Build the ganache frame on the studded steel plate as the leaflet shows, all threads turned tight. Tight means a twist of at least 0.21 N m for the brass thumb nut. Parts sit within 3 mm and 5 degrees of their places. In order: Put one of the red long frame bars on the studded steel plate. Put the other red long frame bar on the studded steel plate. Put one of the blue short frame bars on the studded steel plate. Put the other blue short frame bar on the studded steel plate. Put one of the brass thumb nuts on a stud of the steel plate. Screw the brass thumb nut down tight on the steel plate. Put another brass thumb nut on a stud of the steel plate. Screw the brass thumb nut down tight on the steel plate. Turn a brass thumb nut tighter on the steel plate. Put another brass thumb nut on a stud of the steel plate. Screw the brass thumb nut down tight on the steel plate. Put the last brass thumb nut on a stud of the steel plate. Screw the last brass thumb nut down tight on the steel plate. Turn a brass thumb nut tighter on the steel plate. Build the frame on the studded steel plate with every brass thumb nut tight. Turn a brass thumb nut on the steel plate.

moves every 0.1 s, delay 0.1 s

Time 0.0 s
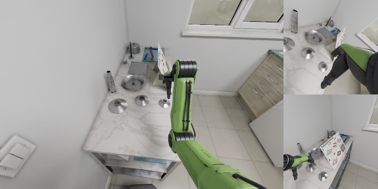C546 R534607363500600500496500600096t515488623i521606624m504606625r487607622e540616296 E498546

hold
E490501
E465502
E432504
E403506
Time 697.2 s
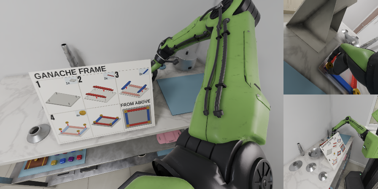C549 R511615375500600500406500466010t508529625i522564626m507544571r490542564e558524335 E462548

Rt508513496i497489497
R500500499t503499500i498502500
Rt501495500i499505500
Rt500495500i501506500
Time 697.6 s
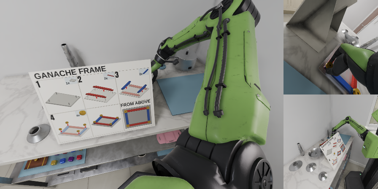C549 R511615375500600500406500466012t515528625i515566625m507544571r490542564e558524335 E462548

Rt495497500i505503500
Rt488501500i511499500
Rt484506500i515494500
Rt487508500i513493500
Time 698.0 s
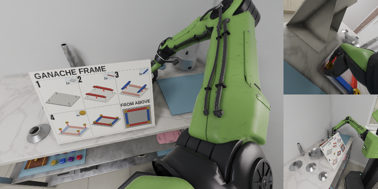C549 R511615375500600500406500466019t510524625i520570625m507544571r490542564e558524335 E462548

Rt495510500i505492500
Rt505512499i497489498
Rt510514499i493487497
Rt512509500
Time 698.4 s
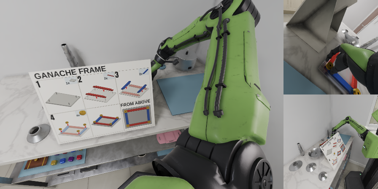C549 R511615375500600500406500466004t499533625i531560625m507544571r490542564e558524335 E462548

Ri495492498
Rt511507499i494493497
Rt512508498i494493497
Rt512509497i493493496
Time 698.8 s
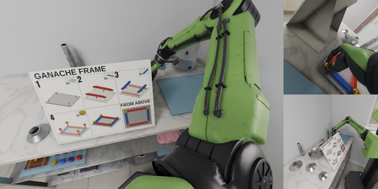C549 R511615375500600500406500466004t502533626i528560626m507544571r490542564e558524335 E462548

Rt513510497i494492497
Rt512511497i493491497
Rt511512497
Rt510513496i496489496
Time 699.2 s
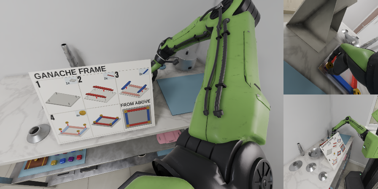C549 R511615375500600500406500466010t509529625i521564626m507544571r490542564e558524335 E462548

Rt504499500i496502500
Rt503497500i498505500
Rt501495500i499506500
Rt498497500i503504500
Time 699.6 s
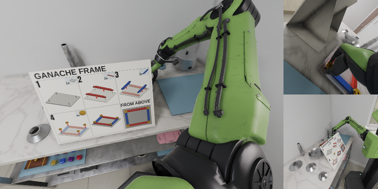C549 R511615374500600500406500466014t514526625i515567626m507544571r490542564e558524335 E462548

Rt491499500i509501500
Rt485504500i514496500
Rt485508499i515493500
R500500500t491509499i508492499
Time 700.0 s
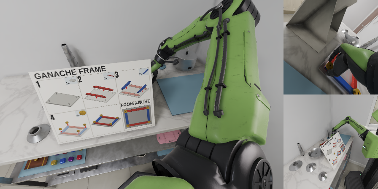C549 R511615375500600500406500466018t507524626i523570626m507544571r490542564e558524335 E462548

Rt501511499i500490498
Rt508513499i494487497
Rt510513499i493487497
Rt511508500i495492498
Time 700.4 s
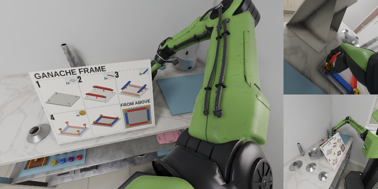C549 R511615375500600500406500466003t500534625i530559624m507544571r490542564e558524335 E462548

Ri495493498
Rt512508499i494493497
Rt512508498i493493497
Rt513509497i493492496
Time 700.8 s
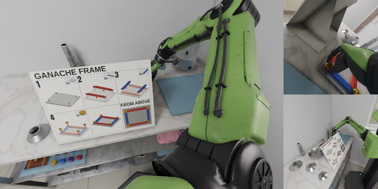C549 R511615375500600500406500466005t503532625i527560626m507544571r490542564e558524335 E462548

Rt513511496i494491496
Rt512512496i495490496
Rt510513496i496489497
Ri497489497
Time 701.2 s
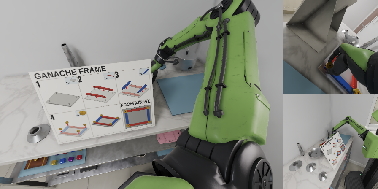C549 R511615375500600500406500466011t511528625i519564625m507544571r490542564e558524335 E462548

Rt502498500i497503500
Rt501495500i499506500
Rt499495500i501505500
Rt494498500i507503500
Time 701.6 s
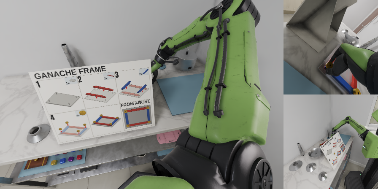C549 R511615375500600500406500466015t515526625i515567625m507544571r490542564e558524335 E462548

Rt487502500i512498500
Rt484507500i515494500
Rt488509500i511492500
Rt497510499i503491499
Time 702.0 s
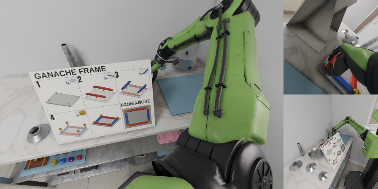C549 R511615375500600500406500466016t503526625i527568626m507544571r490542564e558524335 E462548

Rt506512499i496488498
Rt510513499i493487497
Rt512508500i495491498
Ri495492497
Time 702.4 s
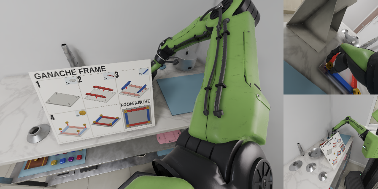C549 R511615375500600500406500466002t500534625i529559625m507544571r490542564e558524335 E462548

Rt511507499i494493497
Rt512508498i494493496
Rt512509497i493492496
Rt512510497i493492497
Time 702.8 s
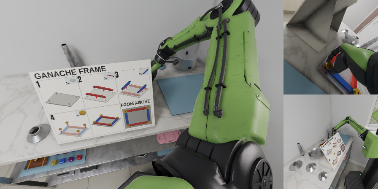C549 R511615375500600500406500466007t504531625i526561625m507544571r490542564e558524335 E462548

Rt512511497i493491497
Rt511513497i495490497
Rt509513496i497489496
Rt503499499i497502500
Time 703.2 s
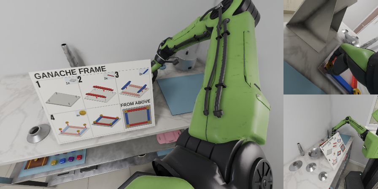C549 R511615375500600500406500466011t512528625i518565626m507544571r490542564e558524335 E462548

Rt501496499i498505500
Rt501495500i500505500
Rt496497500i504504500
Rt489500500i510500500
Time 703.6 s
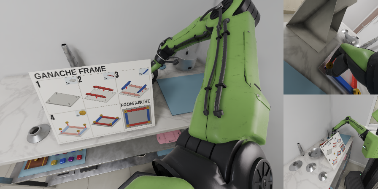C549 R511615375500600500406500466017t515525625i515569625m507544571r490542564e558524335 E462548

Rt484505500i514495500
Rt486508500i514492500
Rt494509500i507492500
Rt503512499i499490498
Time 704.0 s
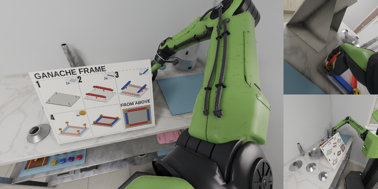C549 R511615375500600500406500466013t500527625i529566626m507544571r490542564e558524335 E462548

Rt509514499i493487497
Rt512509500
Ri495492498
Rt511507499i495492497
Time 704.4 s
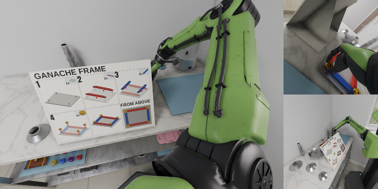C549 R511615375500600500406500466003t501534625i529559625m507544571r490542564e558524335 E462548

Rt511508498i494493496
Rt512509497i493492496
Rt512509497i493492496
Rt512511497i493491497
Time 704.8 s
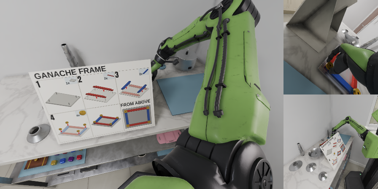C549 R511615375500600500406500466007t504531625i525562625m507544571r490542564e558524335 E462548

Rt511512497i494490497
Rt510513496
Rt505500500i497501500
Rt502497500i498503500
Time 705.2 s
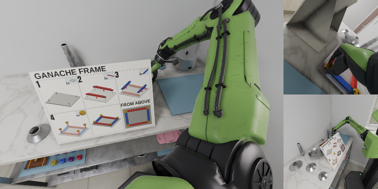C549 R511615375500600500406500466012t513528625i516565626m507544571r490542564e558524335 E462548

Rt501495500i499505500
Rt499496500i502504500
Rt493499500i508502500
Rt486504500i513497500
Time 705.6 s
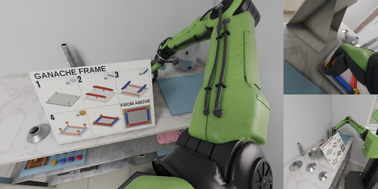C549 R511615375500600500406500466018t515524625i515570626m507544571r490542564e558524335 E462548

Rt484508500i515493500
Rt489509499i509492499
Rt499510500i502491499
Rt507512499i495488497
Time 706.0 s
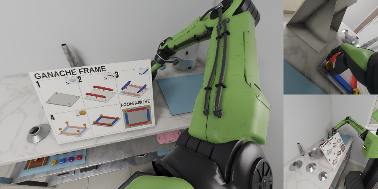C549 R511615375500600500406500466010t498529625i531564626m507544571r490542564e558524335 E462548

Rt510513499i493487497
Rt511508500i494492498
Rt511507499
Rt512507499i495493497
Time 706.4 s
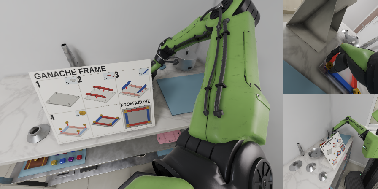C549 R511615375500600500406500466002t501534625i529559625m507544571r490542564e558524335 E462548

Rt512508498i494492497
Rt512509497i493492496
Rt513510497i493492496
Rt513511496i494491496
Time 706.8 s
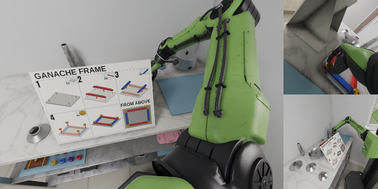C549 R511615375500600500406500466008t505530625i524562626m507544571r490542564e558524335 E462548

Ri495490497
Rt509513496
Rt502499500i497502500
Rt501496500i499505500
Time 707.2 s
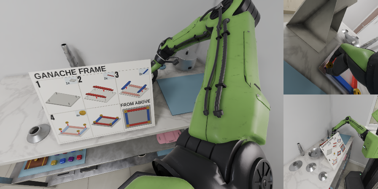C549 R511615375500600500406500466012t515528625i516565625m507544571r490542564e558524335 E462548

Rt499495500i500505500
Rt494497500i505503500
Rt488501500i511499500
Rt484506500i515494500
